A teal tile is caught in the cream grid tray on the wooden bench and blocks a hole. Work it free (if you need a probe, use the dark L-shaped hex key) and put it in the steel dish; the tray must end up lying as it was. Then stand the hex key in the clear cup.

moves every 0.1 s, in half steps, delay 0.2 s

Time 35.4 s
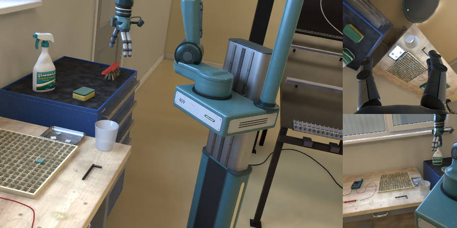C523 R464594615500600500558500418106t500437622i510562623m490562623e520526606

R501500498
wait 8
R500500496500502500500t500501500i500499500m500499500
R495508485502514501500t500509500i500491500m500491500
R488520474501530503500t500512500i500488500m500488500
R482532461500546504500t500511499i500489499m500489499
R475540452500558504500t500508499i500490499m500490499
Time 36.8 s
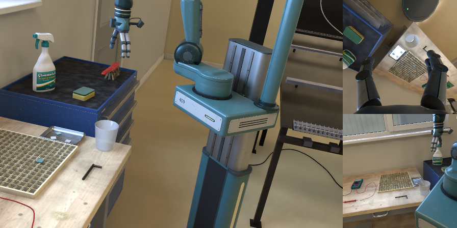C523 R463595613499600500552501414100t500442623i510557624m490557624e519526606

R473544449500564504500t500506500i500489496m500489496
R472546446499566506500t500506500i500488492m500488492
R474546447499568506500t500506498i500486487m500486487
R474546447499568506500t500507495i500488489m500488489
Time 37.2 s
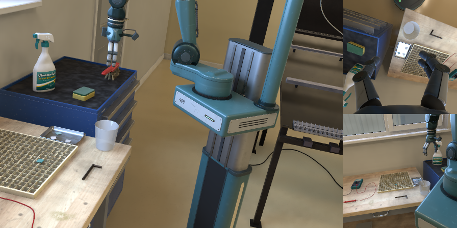C523 R457604604497600501511501401075t500453622i510542621m490542621e514527602

R474544447498568508500t500508492i500490494m500490494
R474544447496568507500t500509489i500491498m500491498
R474546447496566507500t500511490i500494499m500494499
R474546447496566507500t500509494
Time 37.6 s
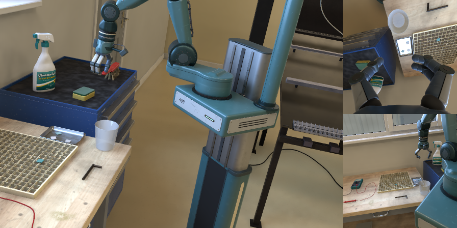C523 R450615591493600502456499410047t500464614i510526610m490526610e504528593

R474544447495568509500t500507498i500498500m500498500
R475544448495568509500t500506499
R474546450493566508500t500506500i500501500m500501500
R473546449492566509500t500504500i500499500m500499500
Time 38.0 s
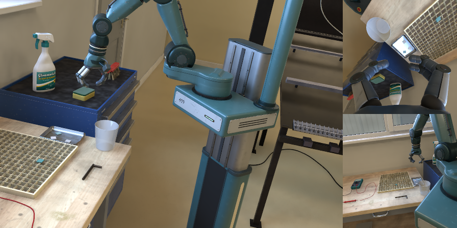C523 R444625579489599504418493443033t500474608i510522609m490522609e494532584

R473544449492566509500
R475544448492566509500i500499500m500499500
R475544448492568509500
R475544448489568510500
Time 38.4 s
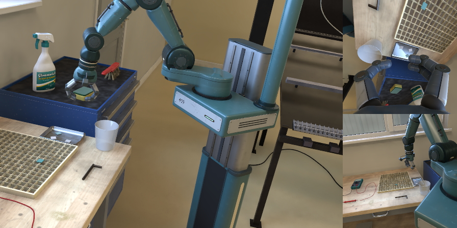C523 R438636568486599504402486488029t500478608i510521609m490521609e484537574

R474544450489566510500
R474544450489566510500
R473546451489566510500
R472546453487566511500
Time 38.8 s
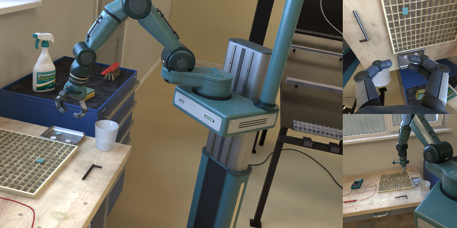C523 R432644558482598505407482532029t500478608i510521609m490521609e478543566

R473548456487566511500
R471550459487566511500
R470552465487566511500
R469554470487564511500
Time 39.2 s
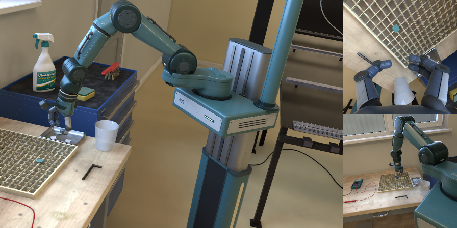C523 R425657547478597506440482578029t500478608i510521609m490521609e471555554

R471554475487562511500
R472552481487558511500
R479540488489544507500
R485526493492528505500
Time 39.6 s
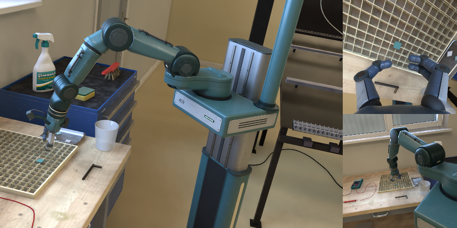C523 R418669541475596508482487598029t500478608i510521609m490521609e467569548

R492512498495514504500
R497502501498506503500
hold
R503498502
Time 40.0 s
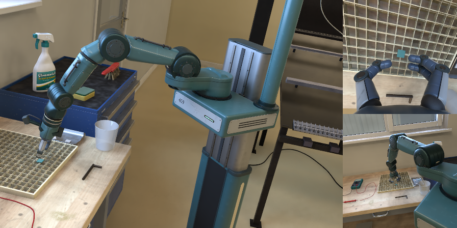C523 R416672540473596508496491600029t500478608i510521609m490521609e467574547

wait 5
R503498502
hold
hold
hold
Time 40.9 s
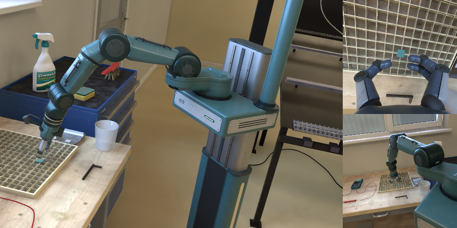C523 R416672540473596508496491599029t500478608i510521609m490521609e467573546

R500512504
R498526508
R495536509500498500500
R493536508
R494528506
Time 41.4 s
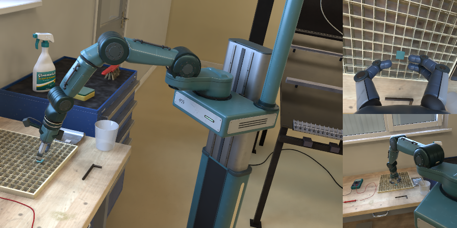C523 R416676541473596508496491599029t500478608i510521609m490521609e466576547

R495518504
R499510502
hold
hold
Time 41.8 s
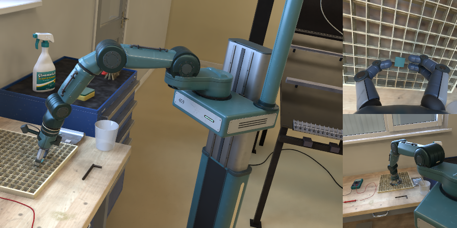C523 R414682541473596508495491599029t500478608i510521609m490521609e465583548

Rt500499500
Rt500503500i500496500m500496500
Rt500504500i500495500m500495500
Rt500504500i500495500m500495500
Rt500503500i500495500m500495500
Rt500503500i500495500m500495500
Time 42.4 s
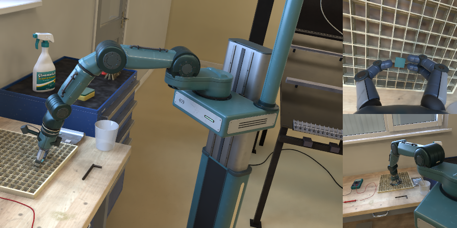C523 R414682541473596508495491599022t500481608i510518609m490518609e465583548

Ri500495500m500495500
Rt500503500i500495500m500495500
Rt500499500i500495500m500499500
Ri500495500
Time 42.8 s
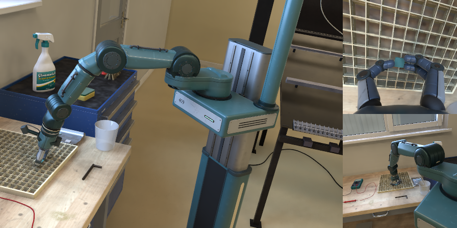C523 R414682541473596508495491599015t500484608i510513609m490513609e465583548

Ri500495500m500500499
Ri500495500
Rt500502500i500500499m500499500
Rt500505499i500499499m500497499
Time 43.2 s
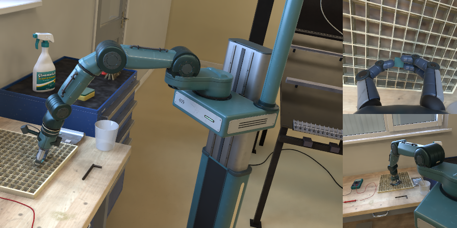C523 R414682541473596508495491599012t500483608i510507609m490513609e465583548

Rt500505498i500499499m500496499
R501496503
R501490503t500504498
R503482502m500495498
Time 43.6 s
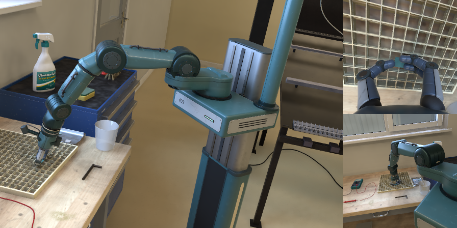C523 R414682541473596508495491599010t500484609i510505608m490513610e465583548

R503476502
R502476501e497482505
R502486501m500494497
hold
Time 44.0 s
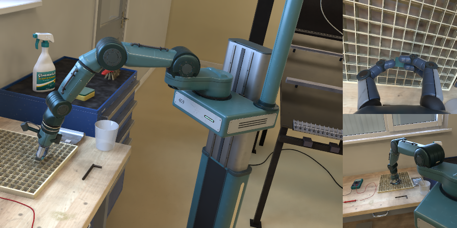C523 R414679541473596508495491599010t500485608i510505608m490513610e465580548

R502498501
hold
R502498504
R504498524
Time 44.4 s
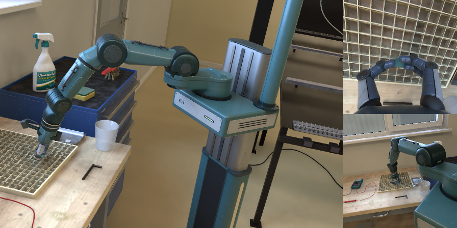C523 R414677542473596508495491599010t500485608i510504608m490513610e465579548

R507498551
R509498578
R510498599
R512496608
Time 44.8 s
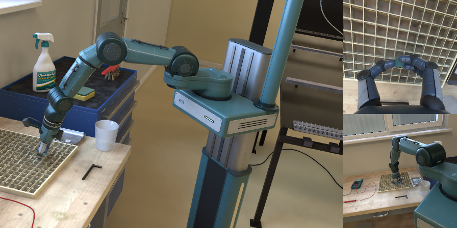C523 R414677546473596508495491599010t500485608i510504608m490513610e464577551

R514496609
R513498606500502500500
R512498605
R513500603
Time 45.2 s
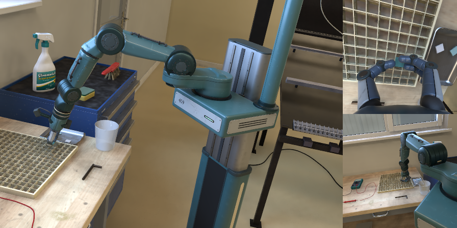C523 R417677568473596507495491599010t500485608i510504608m490513610e462573566

R511506598
R509520571
R507534539
R503536514
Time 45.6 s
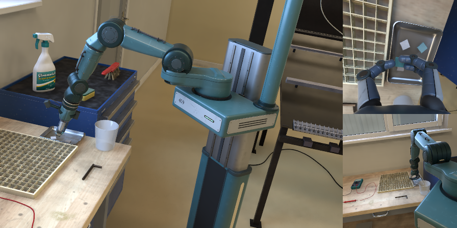C523 R419677590473596508496491600010t500485608i510504608m490513610e461572583

R502528504
R502516501
hold
hold
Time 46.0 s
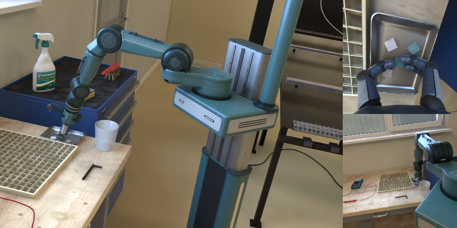C523 R419685596474596508496491599010t500485608i510504608m490513610e460579587

hold
hold
R503498499
hold
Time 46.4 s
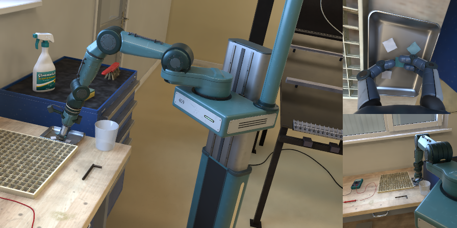C523 R419685596473596508496491600010t500485608i510504608m490513610e460579587

R504498498
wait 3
Rt500502499m500497498
Rt500499500m500499500
Rt500498500i500502500m500502500
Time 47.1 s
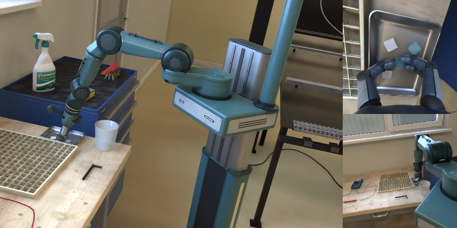C523 R419685596473596508496491600010t500485608i510504608m490513610e461579587

Rt500497500i500503500m500503500
Rt500495500i500507500m500506500
Rt500497500i500512501
Rt500499500
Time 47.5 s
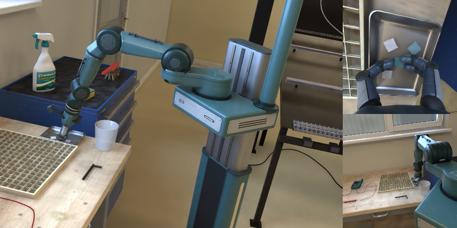C523 R419685596473596508496491600014t500482609i510506608m490515610e461579587

hold
Rm500500499
hold
Ri500501500
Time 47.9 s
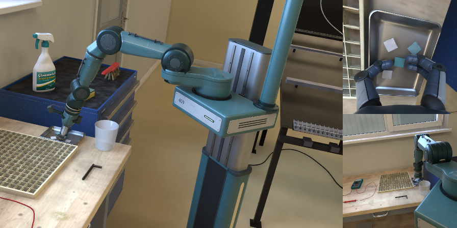C523 R419685596473596508496491600023t500480608i510518609m490518609e461579587

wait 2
R504476498
R507454492
R516440477499502497500
R527440455497504493500
R540454433495508492500
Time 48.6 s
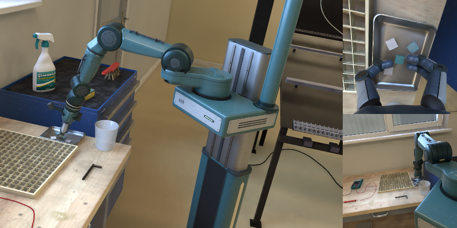C523 R420679594473596508496491600023t500480609i510518609m490518609e462571585

R550472420495510490500
R559486414494510487500
R566494418494510487500
R571498424496510488500
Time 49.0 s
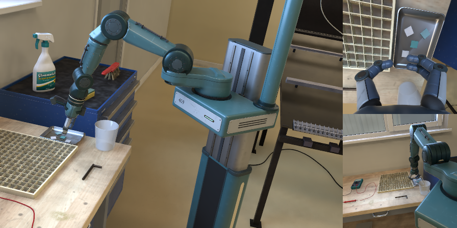C523 R427671582479598506501494600023t500480609i510518609m490518609e464564577

R576504431497510486500
R580508436495510485500
R583514440494510487500
R582518449496510488500
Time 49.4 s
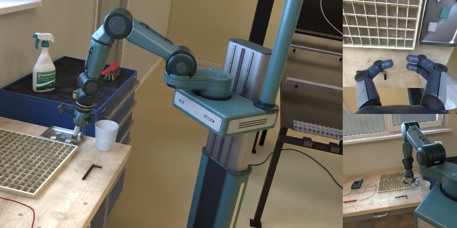C523 R441671565488599504508497600023t500480609i510518609m490518609e468560564

R577518458497508489500
R560514471498506492500
R541510483499504495500
R520506494
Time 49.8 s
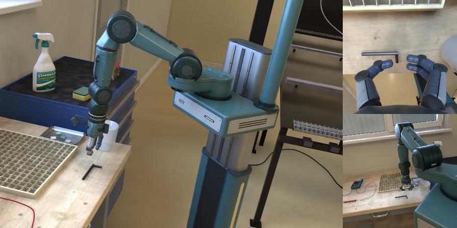C523 R460674553498600501515499599023t500480609i510518609m490518609e472561553

R507502500
hold
hold
hold
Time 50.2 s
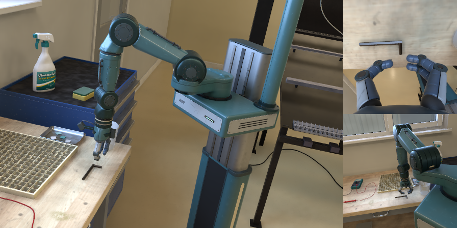C523 R464675551500600501516500599023t500480609i510518609m490518609e473562552

hold
hold
R501500505
hold
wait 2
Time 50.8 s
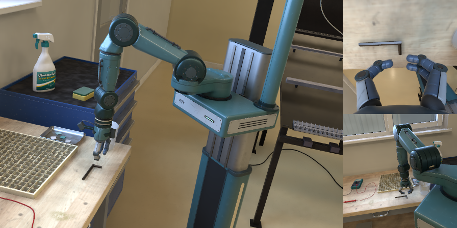C523 R464676551500600501516500599023t500480609i510518609m490518609e473562552

R501516503
R501532503
R501542503
R501544503
R501536503
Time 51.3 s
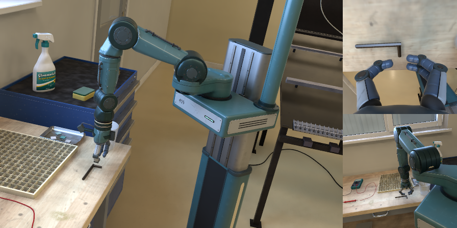C523 R464680551500600500516500599023t500480609i510518609m490518609e473568552

R501524503
R501512503
hold
hold
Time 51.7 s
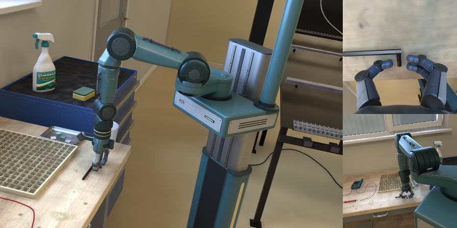C523 R464687552500600501516499599023t500480609i510518609m490518609e473573552

Rt500505500i500495500m500495500
hold
Ri500495500m500495500
Rt500503500i500495500m500495500
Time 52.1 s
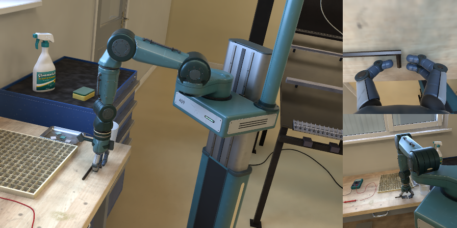C523 R463687552500600501516500599019t500483608i510516609m490516609e473574552

Ri500495500m500495500
Rt500503500i500495500m500495500
Rt500503500i500495500m500495500
Rt500504500i500495500m500495500
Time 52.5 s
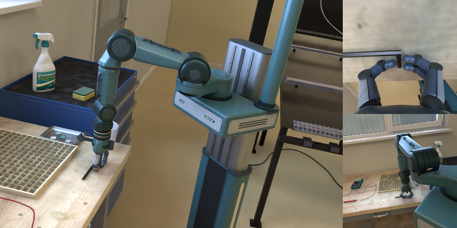C523 R463687552500600501516500599010t500486608i510510609m490511609e473574552

Rt500499500i500499500m500495500
Rt500501499i500499499m500499499
Rt500504497i500497498m500498498
Rt500507496i500495497m500497497
hold
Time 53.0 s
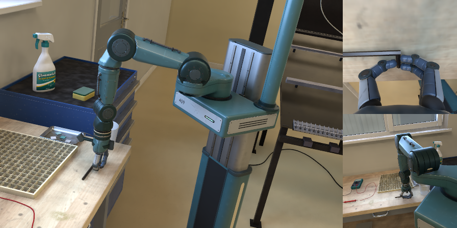C523 R463687552500600501516500599005t500487608i510507609m490507609e473574552

R501500503t500506497i500495498m500495498
hold
hold
R500480500
R499458497
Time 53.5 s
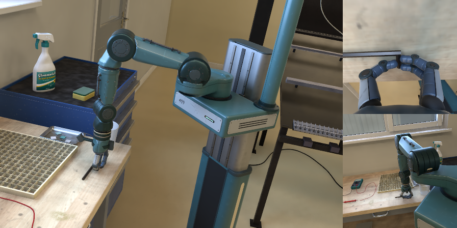C523 R463687552500600501516499599003t500489607i510507609m490507609e473574552

R500432493
R500414493504500498500t500506497i500494497m500495497
R502400504514500497500
R505394515521500496500
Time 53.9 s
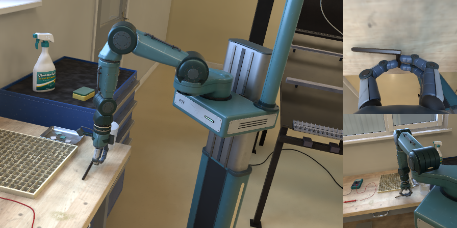C523 R463679550499600501516499599003t500489607i510507609m490506609e473565551

R505390522526500495500e559424487
R505392531532500494500
R502402548535500493500
R501412564536500494500
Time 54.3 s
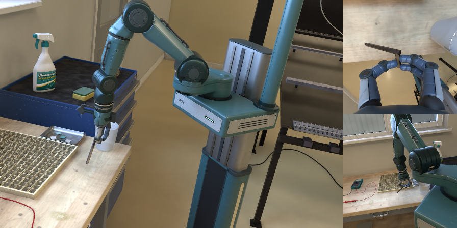C523 R463657553502599514516486598002t500489608i510506609m490506609e484547548

R503430584536500494500
R506450599536500494500
R505470608535502493500
R506484611534502495500
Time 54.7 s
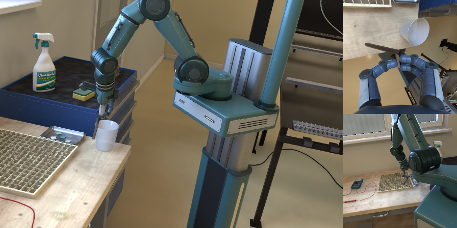C523 R464638566506592538515461591002t500489608i510506609m490506609e493538549

R505496608531500495500
R504508598529500494500
R503518572524500496500
R502524543517498499500
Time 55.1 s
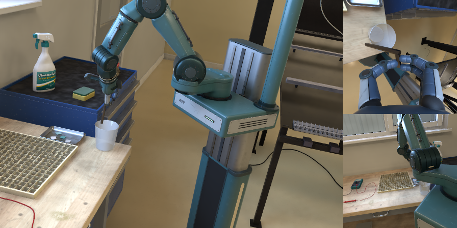C523 R465634591510579560513439578002t500489608i510506609m490506609e488541558

R502518520
R502508508504500500500
hold
hold
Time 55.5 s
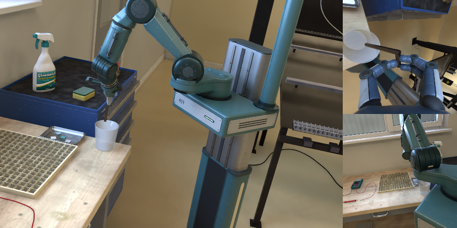C523 R465638599511572568511431571002t500489608i510506609m490506609e483545559

hold
R501524503
R501550503503500499500
R500572504
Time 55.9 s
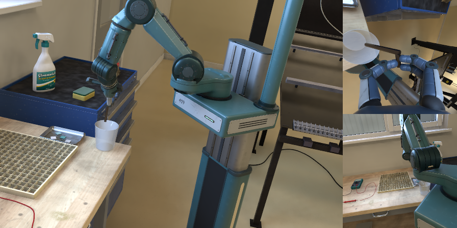C523 R466639599511572569512430571002t500489608i510506609m490506609e482546559

R498584503503500499500
R501576503502500501500
R502558501t500507496m500495498
R503540502
